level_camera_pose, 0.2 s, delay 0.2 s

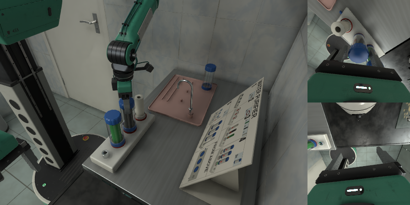R -289 364 172, 0 100 0, -38 0 -93, 110. L -105 451 550, -1 100 0, 13 0 -99, 70. Base. Camera 1429, 0 63 78, 100 1 0
R428591293500600500462500407110 L474613387499600500513500401070 B500500500

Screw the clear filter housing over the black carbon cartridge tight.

L474613387499600500513501401045
